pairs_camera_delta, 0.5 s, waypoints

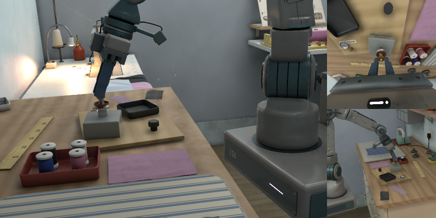R -135 -40 842, -32 93 20, 23 28 -93, 18. Camera 310, -5 -95 -30

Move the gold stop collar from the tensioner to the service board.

position x=+0 y=-5 z=-1 rotation rx=-0.1 ry=-1.7 rz=-0.5 grip=-2
